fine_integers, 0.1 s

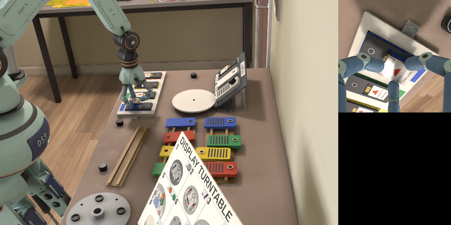R 358 261 43, -1 0 -100, -100 0 1, 35, tips 0 -25 132, 23 12 133, -23 12 133. Base. Camera 729 -1027 803, -16 83 -53, 99 13 -10
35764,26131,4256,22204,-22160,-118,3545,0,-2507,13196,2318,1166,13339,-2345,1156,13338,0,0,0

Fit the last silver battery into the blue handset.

35779,26033,3656,22202,-22169,-124,2034,0,-2322,13085,1611,955,13024,-1644,932,13017,0,4,0
